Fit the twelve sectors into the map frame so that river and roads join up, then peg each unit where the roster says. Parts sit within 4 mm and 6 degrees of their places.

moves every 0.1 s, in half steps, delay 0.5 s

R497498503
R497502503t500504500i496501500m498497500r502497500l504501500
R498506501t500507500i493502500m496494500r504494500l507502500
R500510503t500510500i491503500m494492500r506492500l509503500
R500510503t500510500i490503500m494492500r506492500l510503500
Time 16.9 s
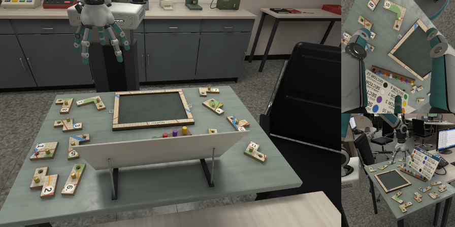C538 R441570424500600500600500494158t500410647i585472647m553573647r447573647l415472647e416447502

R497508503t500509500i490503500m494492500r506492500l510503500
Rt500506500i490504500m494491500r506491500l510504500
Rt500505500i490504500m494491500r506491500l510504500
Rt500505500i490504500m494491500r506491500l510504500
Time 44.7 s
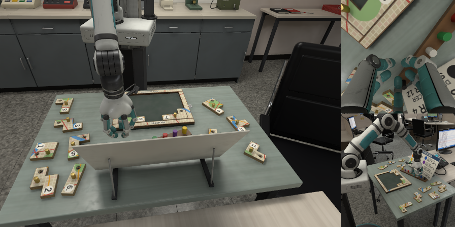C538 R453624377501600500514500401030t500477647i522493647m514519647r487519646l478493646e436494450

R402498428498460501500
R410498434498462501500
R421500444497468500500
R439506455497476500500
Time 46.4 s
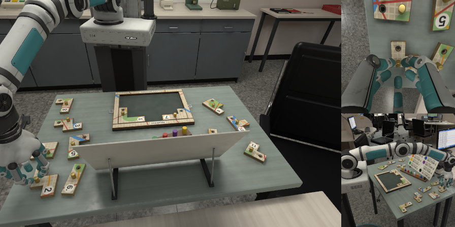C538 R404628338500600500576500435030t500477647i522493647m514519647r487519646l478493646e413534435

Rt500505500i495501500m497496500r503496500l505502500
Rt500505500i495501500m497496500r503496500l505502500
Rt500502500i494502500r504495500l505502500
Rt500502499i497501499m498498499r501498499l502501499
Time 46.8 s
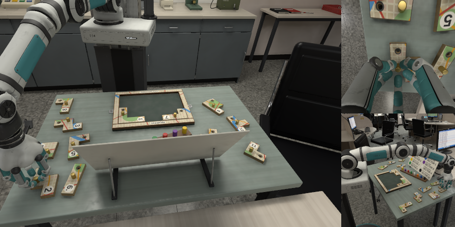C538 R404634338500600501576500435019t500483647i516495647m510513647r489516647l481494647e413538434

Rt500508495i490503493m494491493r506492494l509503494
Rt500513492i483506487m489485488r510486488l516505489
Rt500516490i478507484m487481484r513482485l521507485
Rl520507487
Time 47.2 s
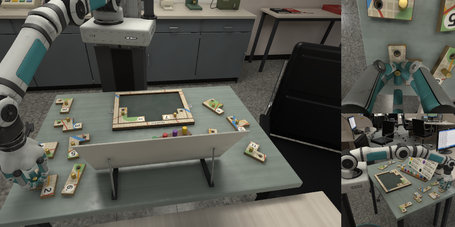C538 R404635338500600500576500435011t500487648i512496648m507510648r491512647l486495647e413539434

Ri480507486m488482486
R498494504
R498478504
R500460503
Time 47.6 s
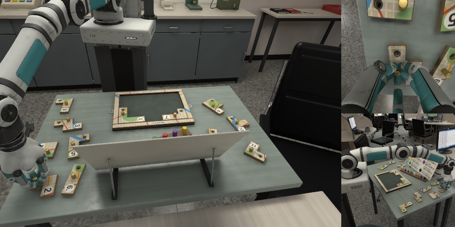C538 R404635338500600500576500435008t500489646i510497647m506509647r492510646l487496646e413539434

R505448509499504498500
R514448517500508500500
R527456529500516500500
R542470546500522500500
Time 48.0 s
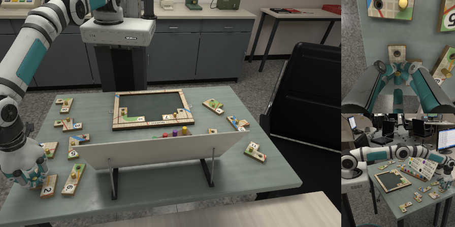C538 R404635338500600500576500435007t500489646i509496646m506509646r493510646l488496646e413538434

R556482560500532500500
R566492572500538500500
R574498579500542500500
R577498582502542499500
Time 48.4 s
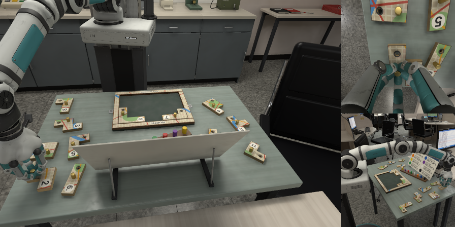C538 R406625340500600500573500432007t500489646i509496646m506509646r493510646l488496646e415524436

R577496582502542499500
R577496582502544499500
R577498582502544499500
R577498582502544499500
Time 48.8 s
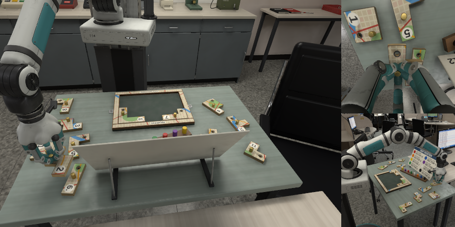C538 R418622353500600499554499416007t500489646i509496646m506509646r493510646l488496646e422505443

R577498582500544500500i481508486
R577498582500544500500
R577498582502544499500
R576496580502544499500
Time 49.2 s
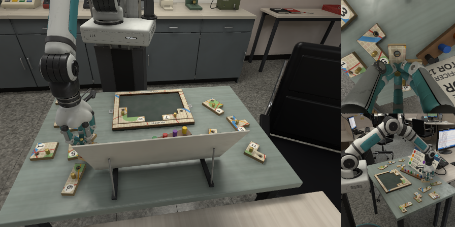C538 R435622371500600499524500403007t500489646i509496646m506509646r493510646l488496646e430493450

R576496580502544499500
R577498582499544498500
R577498582499544498500
R576498580502542499500
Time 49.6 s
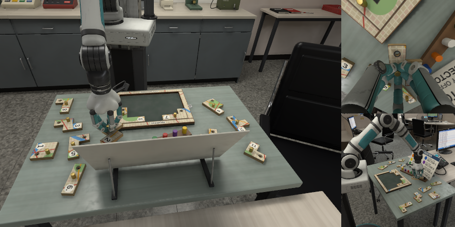C538 R454622390500600499488499401007t500489646i510497646m506509646r493510646l488496646e438485458

R570498574502540499500
R562500568502536499500
R548504554502530499500
R535514541502522499500
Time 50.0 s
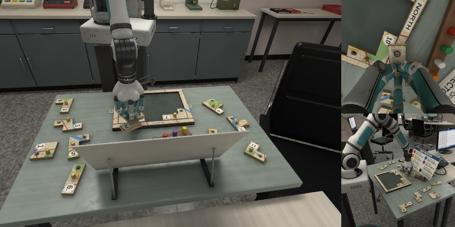C538 R471622407500600499457499410007t500489646i510497646m506509646r493510646l488496646e446480466

R521526524499512498500
R512530514499506498500
R502520506
hold
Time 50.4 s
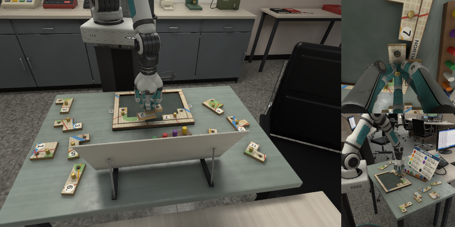C538 R485623421500600500434500424007t500489646i510497646m506509646r493510646l488496646e453478472

hold
hold
R500502503500502500500
R503508503
